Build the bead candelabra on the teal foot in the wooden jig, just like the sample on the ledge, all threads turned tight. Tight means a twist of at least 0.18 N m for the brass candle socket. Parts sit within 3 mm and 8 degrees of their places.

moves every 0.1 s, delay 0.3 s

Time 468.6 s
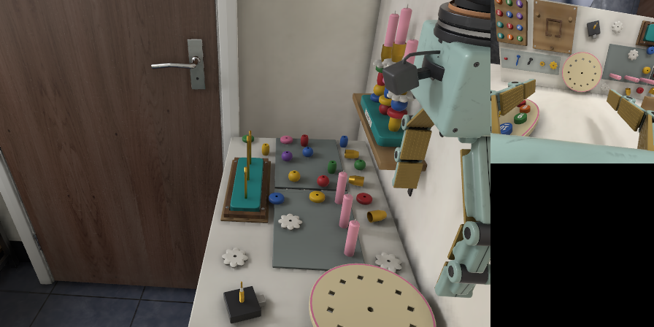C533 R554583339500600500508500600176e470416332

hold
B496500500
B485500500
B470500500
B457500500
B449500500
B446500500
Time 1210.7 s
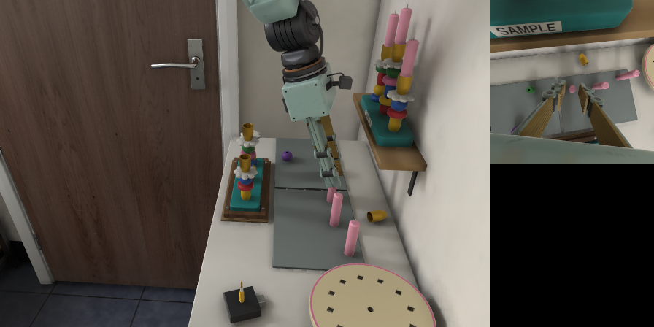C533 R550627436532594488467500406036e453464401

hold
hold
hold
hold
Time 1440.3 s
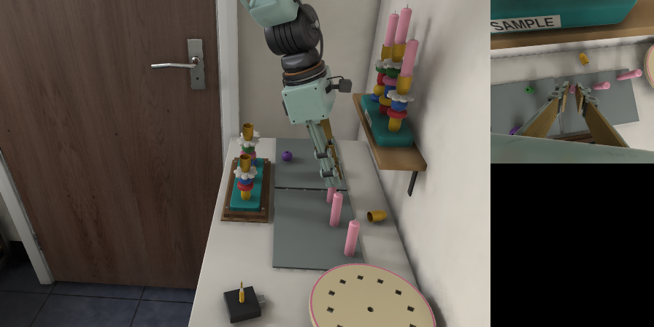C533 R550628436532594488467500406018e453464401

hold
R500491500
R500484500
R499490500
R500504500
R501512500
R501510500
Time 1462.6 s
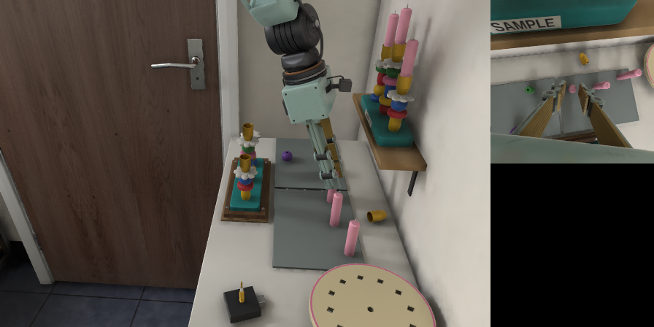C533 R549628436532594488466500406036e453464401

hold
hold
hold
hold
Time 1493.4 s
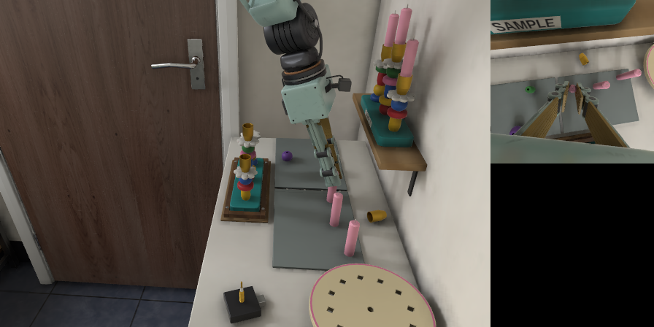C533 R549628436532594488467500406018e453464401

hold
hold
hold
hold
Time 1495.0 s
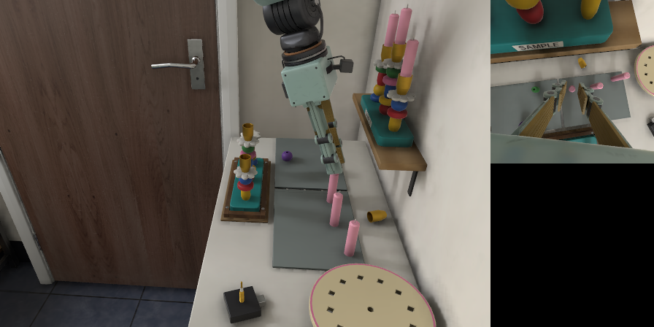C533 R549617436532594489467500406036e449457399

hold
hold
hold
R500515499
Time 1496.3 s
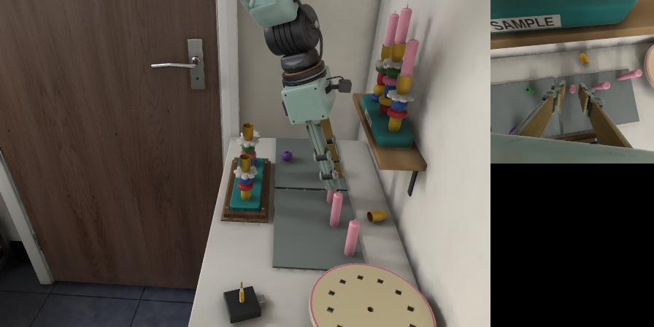C533 R549628436532594489467500406036e453464401

hold
hold
hold
hold
R500500500500500500493
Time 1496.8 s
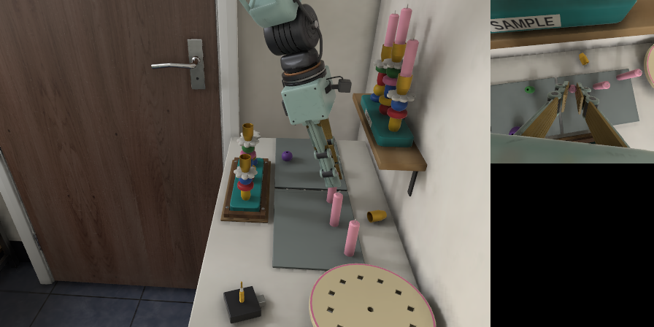C533 R549628436532594488467500406019e453464401

R500500500500500500504
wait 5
R500491500
R500484500
R499490500
R501504500
R501511500
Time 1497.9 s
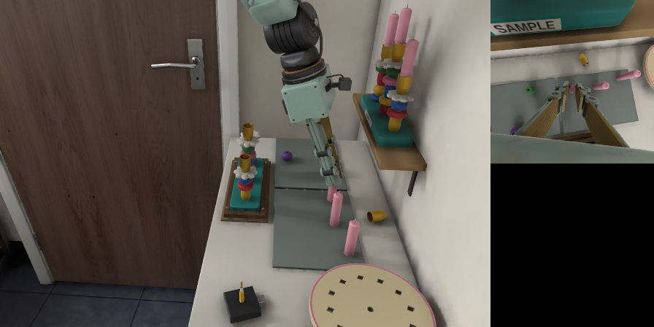C533 R549624436532594489467500406018e452462401

R500510500
hold
R500503500
hold
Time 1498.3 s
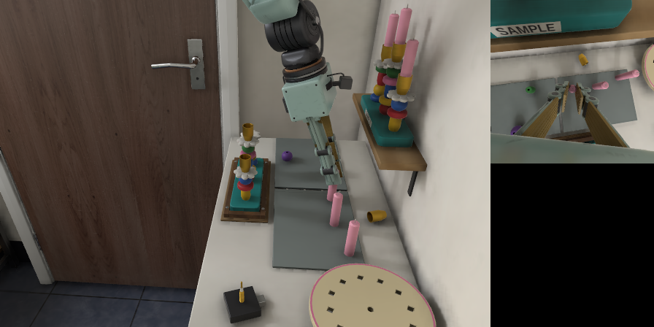C533 R549627436532594488467500406018e453463401

hold
R500500500500500500511
hold
hold
hold
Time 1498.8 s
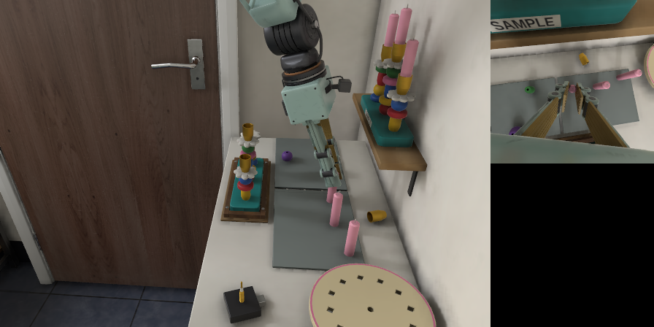C533 R549628436532594488467500406018e453464401

hold
hold
hold
hold
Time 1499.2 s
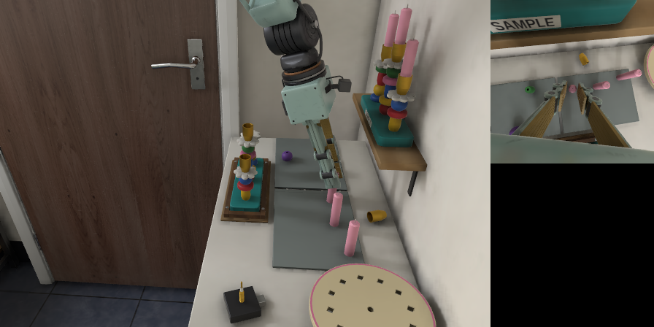C533 R549628436532594489467500406030e453464401

hold
hold
hold
hold
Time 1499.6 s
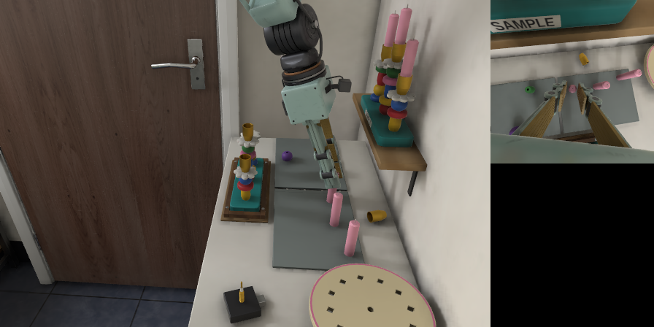C533 R549628436532594488467500406030e453464401

hold
R500483500
R500468500500500500506
R499467500
R500480500
R500493500
hold
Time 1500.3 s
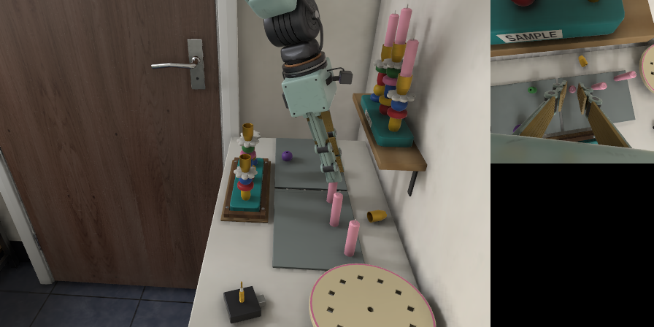C533 R549618436533594489467500406035e449457399

hold
R500500500
hold
hold
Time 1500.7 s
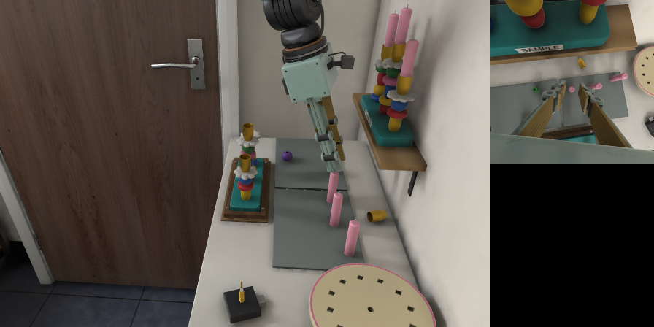C533 R549616436532594489467500406036e449456399

hold
R501516500
R501530500
R501533500
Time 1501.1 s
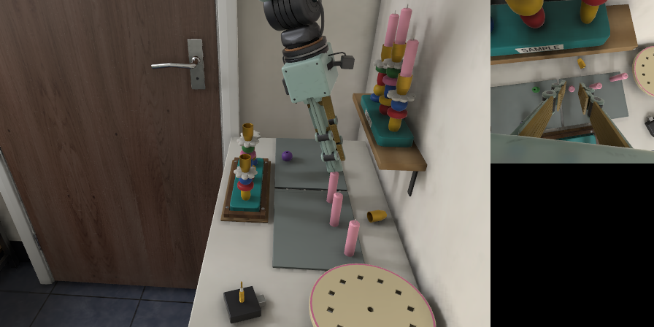C533 R549616436532594489467500406036e449456399

R499522499
R500509500
R500504500
hold
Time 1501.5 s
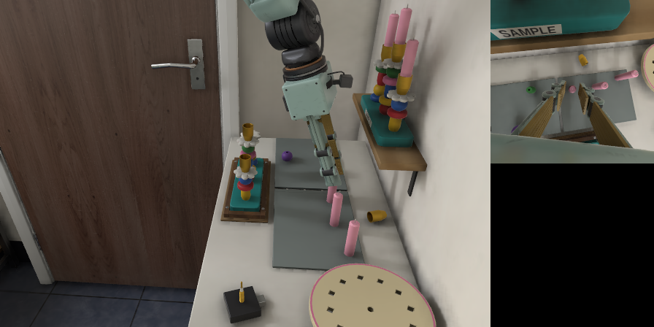C533 R550627436532594488467500406036e452463401

R500500500501500500478
hold
hold
hold
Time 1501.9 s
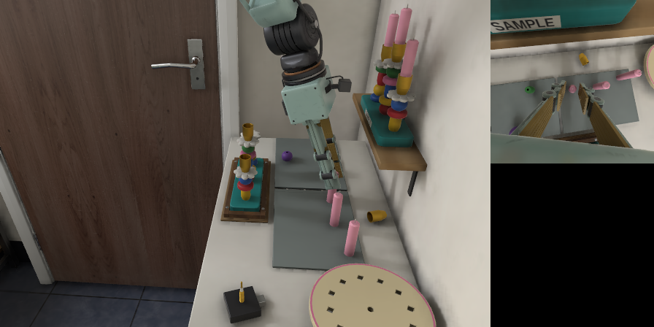C533 R550628436532594489467500406036e453464401

hold
hold
R500500500500500500493
R500500500500500500504
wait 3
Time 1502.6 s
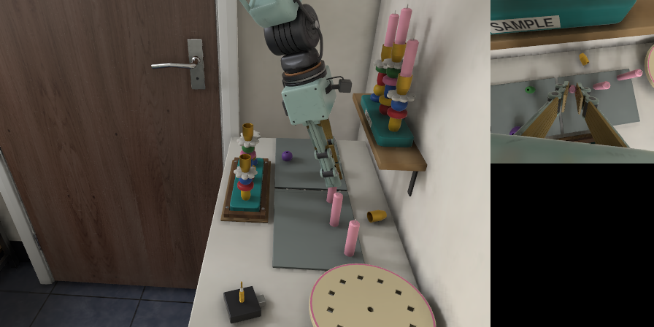C533 R550628436532594489467500406019e453464401

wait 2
R500491500
R500484500
R499490500
R500504500
R501512500
R500510500
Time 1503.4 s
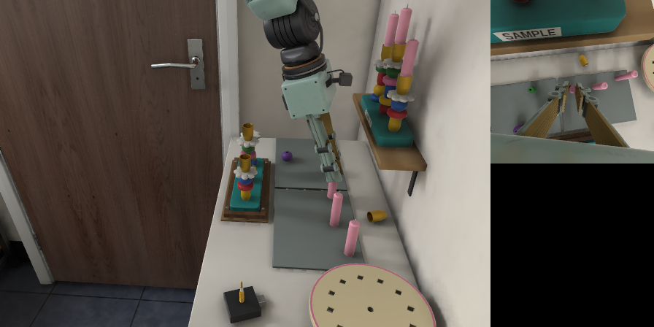C533 R549624436532594489467501406019e451461400

R500506500
hold
hold
R500500500500500500511
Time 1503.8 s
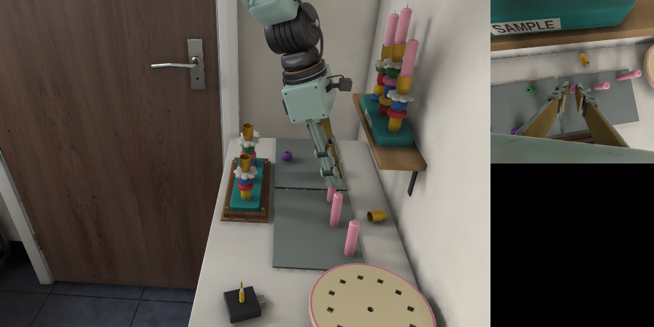C533 R550628436532594489467500406019e453464401

hold
hold
hold
hold
hold
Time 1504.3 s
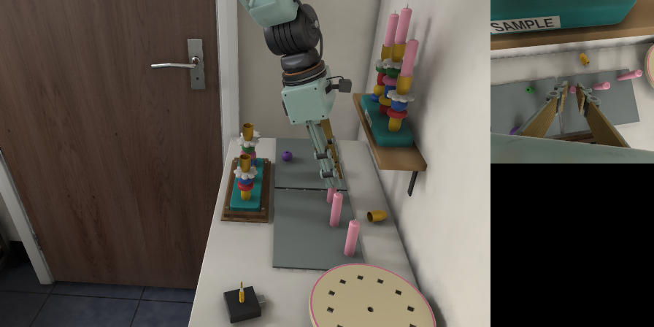C533 R550628436532594489467500406030e453464401

hold
hold
hold
hold
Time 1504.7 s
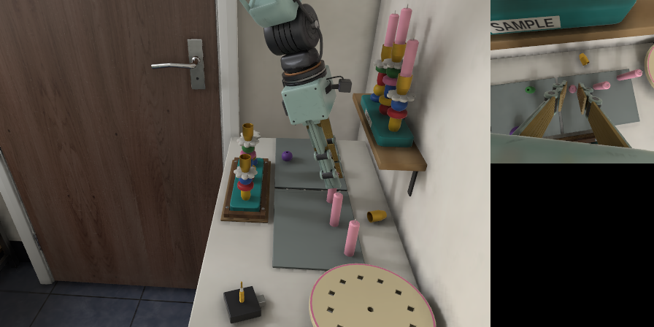C533 R550628436532594489467500406030e453464401

R500483500
R500468500500500500506
R499467500
R499480500
R500493500
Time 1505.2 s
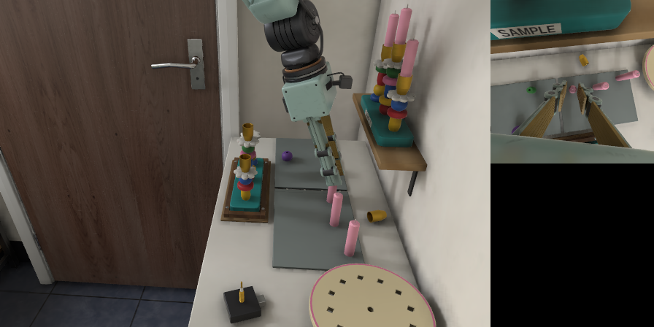C533 R550621436533594489467501406030e451459400

hold
R500500500
hold
R500499500
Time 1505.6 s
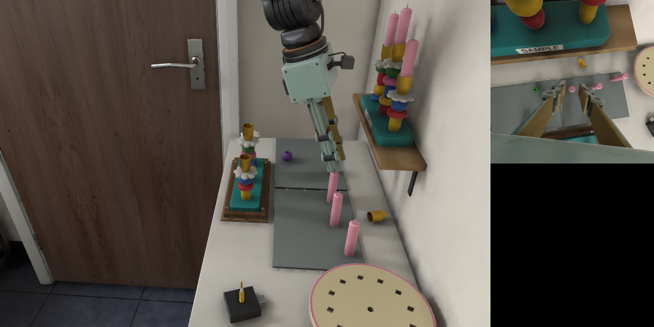C533 R549616436532594489467501406036e449456398

hold
hold
hold
R500515500
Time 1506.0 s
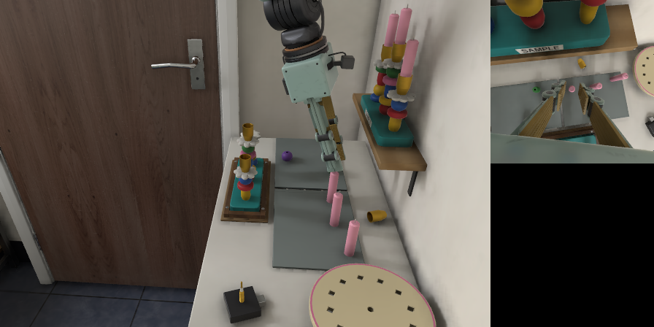C533 R549616436532594489467500406036e449456399

R500530500
R501533500
R500523500
R500510500500500500500
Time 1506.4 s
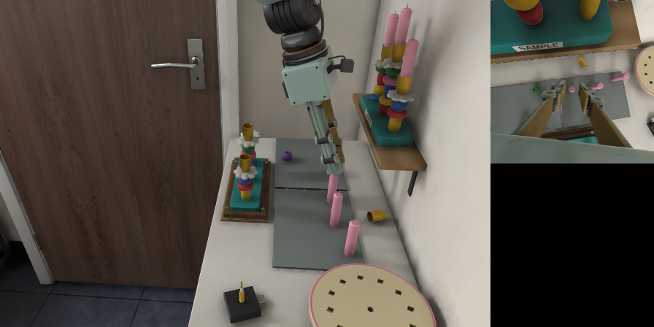C533 R549622436532594489467500406036e451460400

hold
hold
R500499500500500500478
hold
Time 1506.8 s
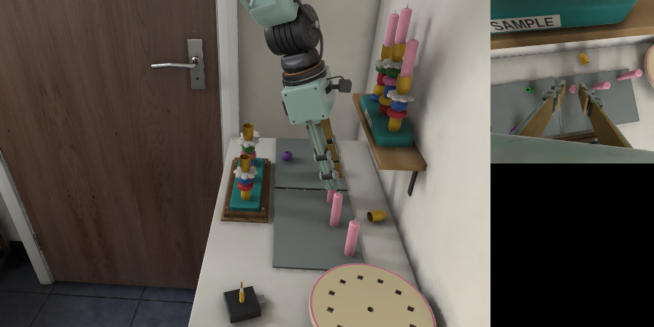C533 R550628436532594489467500406036e453464401

hold
hold
hold
hold
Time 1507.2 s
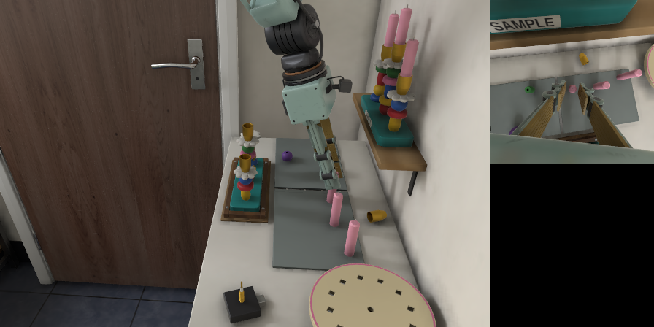C533 R550628436532594489467500406019e453464401

hold
R500500500500500500493
R500500500500500500504
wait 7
R500491500
R500484500
R499490500
R500504500
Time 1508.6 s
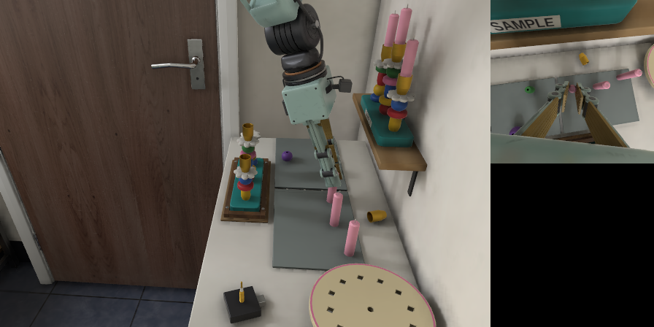C533 R550628436532594489467500406018e452463401

R501512500
R500510500
R500506501
hold
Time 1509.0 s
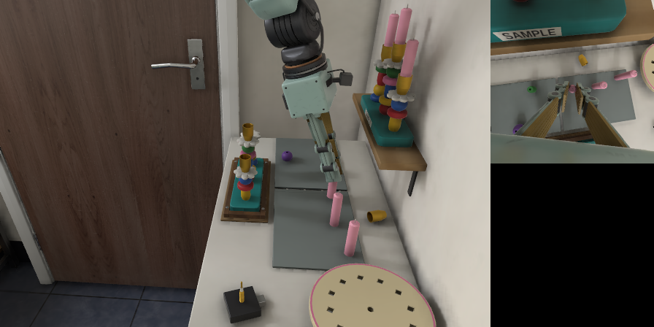C533 R549626436532594488467500406018e452463401

hold
hold
R500500499500500500511
hold
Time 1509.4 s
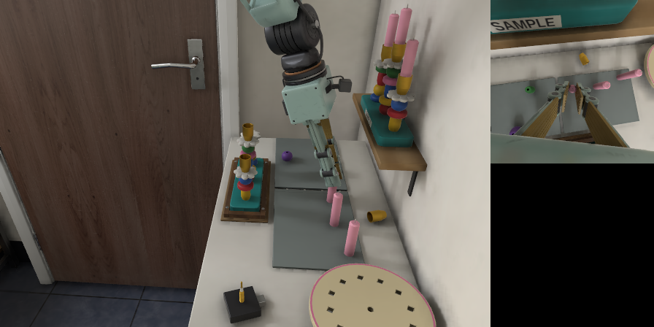C533 R549628436532594489467500406018e453464401

R500500500
hold
hold
hold
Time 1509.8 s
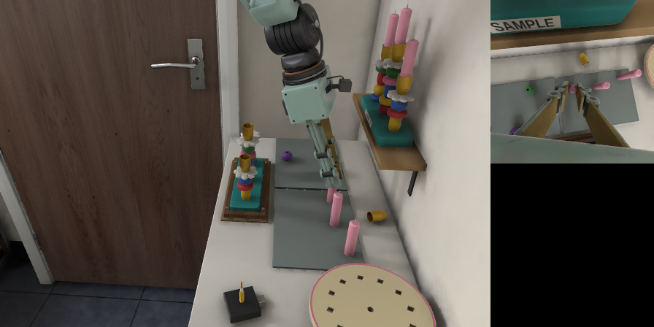C533 R550628436532594489467500406030e453464401

R500483500
R500468500500500500506
R499467500
R500481500
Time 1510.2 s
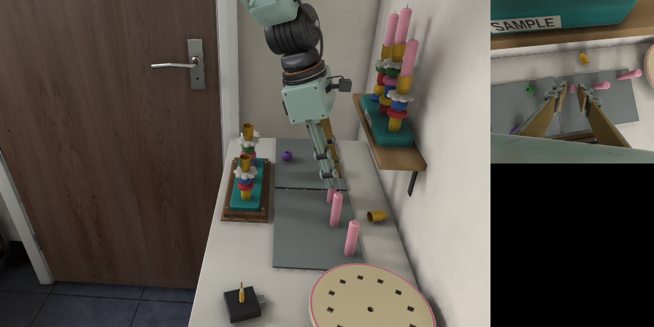C533 R550626436532594488467500406030e452462401

R500493500
hold
hold
hold
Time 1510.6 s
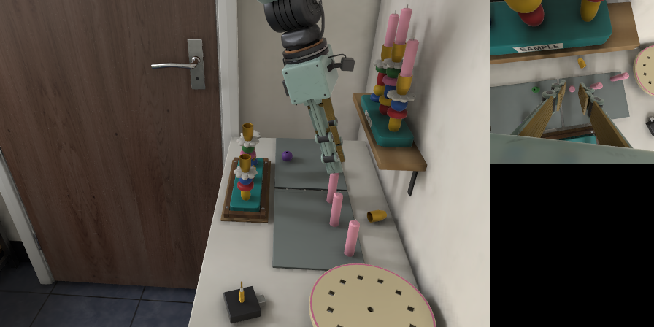C533 R549616436532594489467500406036e449456399

hold
hold
R500515500
R500530499
R501533499
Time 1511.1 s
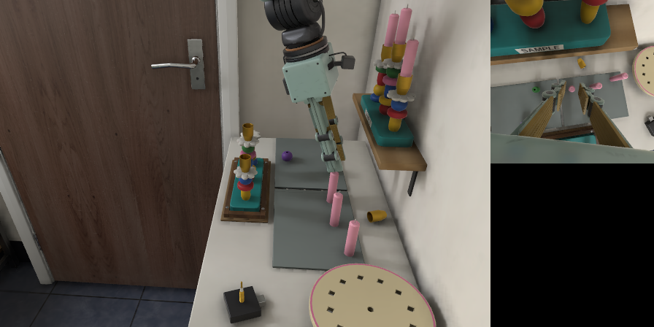C533 R549616436532594489467500406036e449457399

R500523499
R500510500
hold
hold
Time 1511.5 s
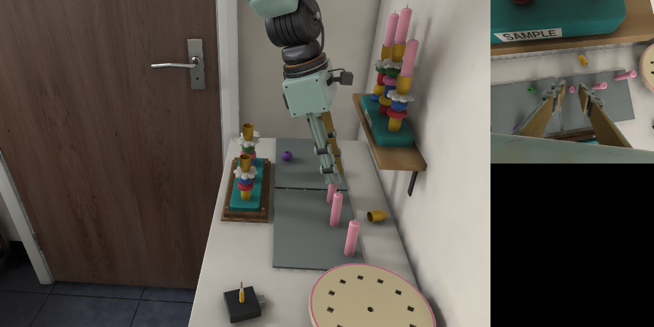C533 R550626436532594488467499406036e453463401

R500499500500500500478
hold
hold
hold
